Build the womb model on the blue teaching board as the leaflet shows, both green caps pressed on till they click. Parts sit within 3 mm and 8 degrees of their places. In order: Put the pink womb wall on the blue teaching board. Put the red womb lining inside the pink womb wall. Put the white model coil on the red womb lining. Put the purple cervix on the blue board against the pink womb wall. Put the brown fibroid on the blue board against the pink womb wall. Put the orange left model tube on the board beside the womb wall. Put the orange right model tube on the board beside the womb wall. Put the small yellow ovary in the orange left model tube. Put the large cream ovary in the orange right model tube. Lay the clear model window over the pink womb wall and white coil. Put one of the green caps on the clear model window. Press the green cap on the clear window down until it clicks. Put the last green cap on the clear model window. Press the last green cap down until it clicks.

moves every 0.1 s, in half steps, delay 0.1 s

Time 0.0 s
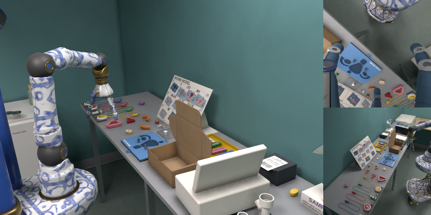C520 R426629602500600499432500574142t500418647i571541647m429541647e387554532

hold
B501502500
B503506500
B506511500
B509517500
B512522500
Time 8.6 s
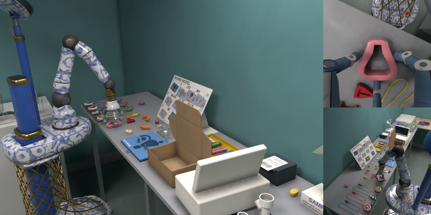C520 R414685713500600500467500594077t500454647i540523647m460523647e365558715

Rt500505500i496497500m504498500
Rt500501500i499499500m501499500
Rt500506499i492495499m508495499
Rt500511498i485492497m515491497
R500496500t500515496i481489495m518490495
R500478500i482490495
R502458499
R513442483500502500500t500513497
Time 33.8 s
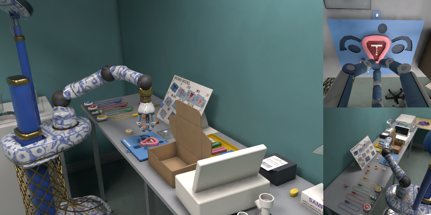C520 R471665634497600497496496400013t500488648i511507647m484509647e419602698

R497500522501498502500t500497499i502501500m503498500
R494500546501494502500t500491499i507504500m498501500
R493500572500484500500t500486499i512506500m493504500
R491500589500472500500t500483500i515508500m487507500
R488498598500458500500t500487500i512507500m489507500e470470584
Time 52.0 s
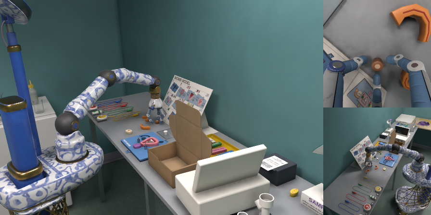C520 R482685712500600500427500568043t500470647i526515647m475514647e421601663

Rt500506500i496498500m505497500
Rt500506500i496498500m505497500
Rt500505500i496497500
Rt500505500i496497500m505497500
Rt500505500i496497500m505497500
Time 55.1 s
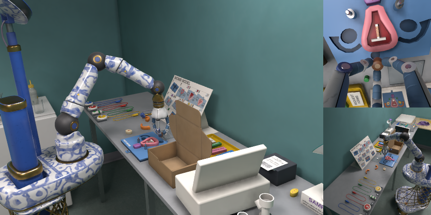C520 R488675639500600500522500598021t500482646i517509646m485509646e416573639

hold
R500498500
hold
R502502499
R504508499498500501500
R504514499
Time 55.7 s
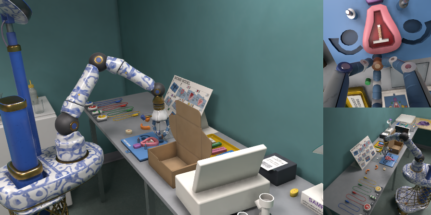C520 R488677638500600500522500597021t500482646i517509646m485509646e417574640

R500520500
R500520500
R500516500
R500512500
R500508500
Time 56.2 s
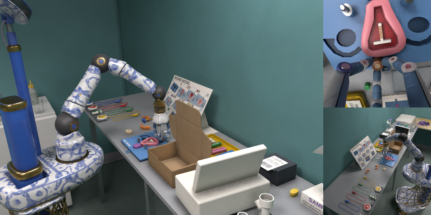C520 R489681638499600499522501597021t500482646i517509646m485509646e420576641

R500504500
hold
hold
Rt500506497i492495496m507496496
Rt500502499i497498499m503498499
Rt500499500i501500500m499500500
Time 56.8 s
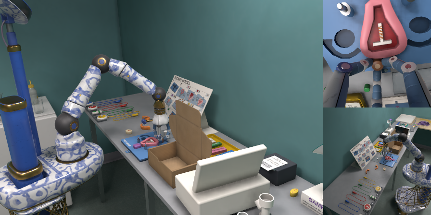C520 R489683638499600499522501597021t500482646i517509646m485509646e420577641

Rt500499500i501501500m499501500
Rt500498500i502501500m498501500
Rt500498500i502501500m498501500
Rt500498500i502501500
R500500500t500498500i501501500m498502500
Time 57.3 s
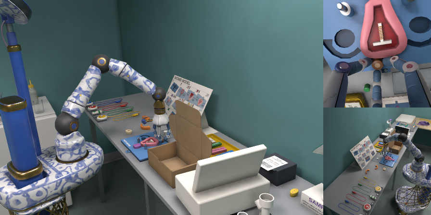C520 R489683638499600499522501597027t500479647i520511647m482510647e420577641

R500496500i499500500m498501500
R500478500i499500500
R496458505500498500500
R480458534501490502500e470484502
R464470566500478500500
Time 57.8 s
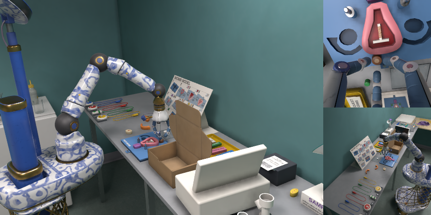C520 R488677639499600499521501598029t500477647i520511647m480511647e418575640

R455484585500468500500
R450494591500462500500
R450500594500460500500
R449500597500460500500e468502521
R448500595502460499500e471504524
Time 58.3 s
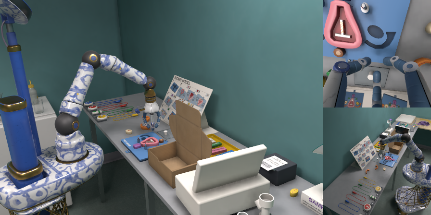C520 R476674664500600499488501599029t500477647i520511647m480511647e408572643

R448500595503460500500e474504522
R452502587501462502500
R459508580501468502500
R470520557502480499500
R484526532502490499500
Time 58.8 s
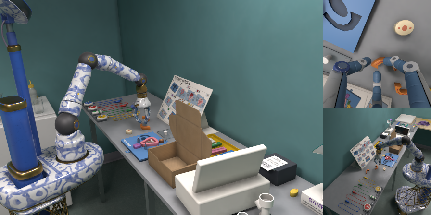C520 R463675688500600499455501590029t500477647i520511647m480511647e402574650

R492518513
hold
hold
hold
R501512502t500498500i501501500m498501500
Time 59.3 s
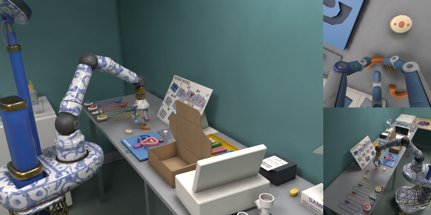C520 R462678690500600500453500588029t500477647i520511647m480511647e401576652

R501526502500498500500
R501530502t500499500
R500528500
R499520498
R499510498
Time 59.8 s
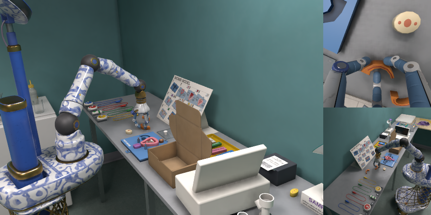C520 R462685691500600500452500588033t500476647i521512647m479512647e403578654

R500504500
hold
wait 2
Rt500505500i495497500m505497500
hold
Rt500505500m505497500
